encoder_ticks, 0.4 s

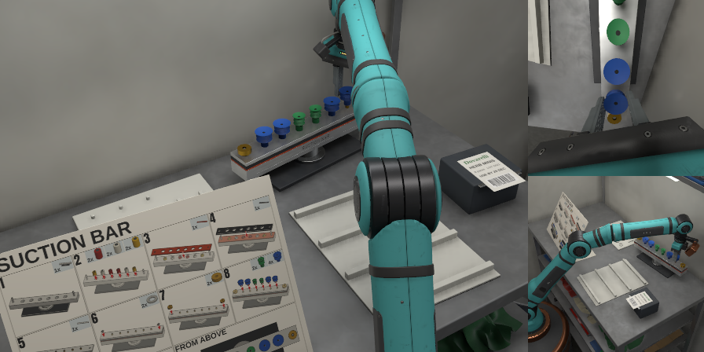R joints 40 33 51 0 95 39, 762 -579 129, 1 0 -100, 98 20 1, 36. Base. Camera -123 393 849, 63 -51 -59, -65 -76 -4
2499,2424,2625,2052,3133,2487,36,0,0,2048

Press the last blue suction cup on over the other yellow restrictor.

2499,2421,2646,2052,3115,2487,26,0,0,2048
